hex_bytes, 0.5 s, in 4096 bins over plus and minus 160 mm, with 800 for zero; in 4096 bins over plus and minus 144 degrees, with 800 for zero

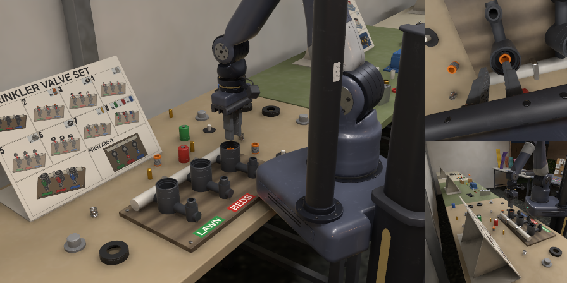R 27 540 1134, 0 100 0, -62 0 -78, 23. Base. Camera 646, -2 44 90, 100 5 0

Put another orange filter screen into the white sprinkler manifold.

7C436E9BB801800806A87800800800
